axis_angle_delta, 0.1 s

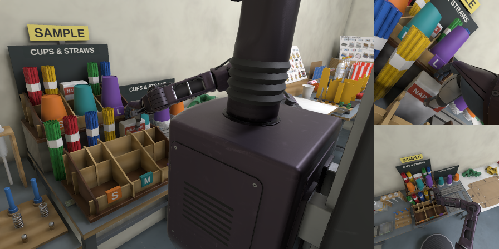R 614 -239 107, 38 -5 -92, 91 -14 38, 54, tips 13 6 105, 20 73 106, 5 73 105, -8 34 56, -18 33 50. Base. Camera -65 258 452, 59 -71 -39, -75 -66 5

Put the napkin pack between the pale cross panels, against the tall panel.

position: -0.1 0.0 -1.2; rotation: -0.18 0.82 0.55 0.4; gripper: 5.4; thumb: 0.0 0.0 0.0; index: 0.0 0.0 0.0; middle: 0.0 0.0 0.0; ring: 0.0 0.0 -0.1; little: 0.0 0.0 0.0
